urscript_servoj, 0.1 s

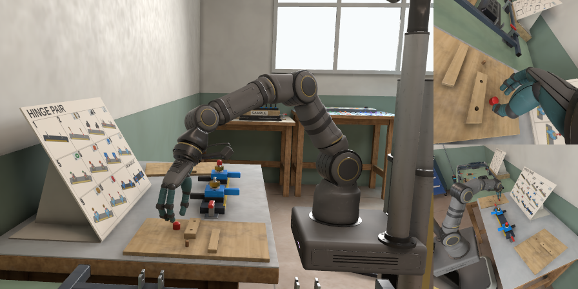R joints -16 27 23 85 8 37 -32, 472 346 42, 0 0 -100, 50 87 0, 29, tips 13 19 104, 20 60 105, 5 60 105. Torso joints 402. Base. Camera 334 1143 327, 7 -98 -17, -100 -7 2
servoj([-0.2832, 0.4669, 0.4040, 1.4811, 0.1478, 0.6434, -0.5504])
rq_move(164)
set_thumb([0.013, 0.019, 0.104])
set_index([0.020, 0.060, 0.105])
set_middle([0.005, 0.060, 0.105])
set_torso([0.402])
set_base([0.000, 0.000, 0.0000])

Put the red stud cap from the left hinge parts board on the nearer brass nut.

servoj([-0.2814, 0.4728, 0.4053, 1.4949, 0.1493, 0.6252, -0.5559])
rq_move(171)
set_thumb([0.013, 0.021, 0.104])
set_index([0.020, 0.058, 0.105])
set_middle([0.005, 0.058, 0.105])
set_base([0.000, 0.000, 0.0005])
